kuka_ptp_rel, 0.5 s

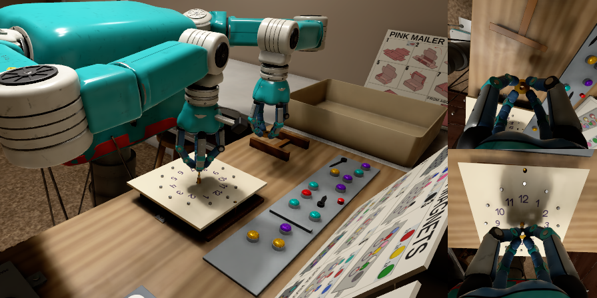R joints 90 36 -66 115 -87 96 54, 358 -57 84, -1 -1 -100, -72 -69 1, 9, tips 0 -12 122, 13 0 123, 0 11 123, -12 0 123. L joints 86 53 -64 120 -85 95 146, 388 153 93, 1 1 -100, 48 88 1, 21, tips 0 17 123, 17 0 123, 0 -18 123, -17 0 123. Torso joints 310. Base. Camera 735 -515 419, -51 73 -46, 80 60 6

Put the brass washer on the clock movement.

R: PTP_REL {A1 -1.13, A2 -0.29, A3 -1.08, A4 0.22, A5 -1.61, A6 -0.83, A7 0.01}
R: GRIP(0.0)
L: GRIP(6.2)
L: SET_thumb({thumb_x 0.0, thumb_y 0.9, thumb_z 0.2})
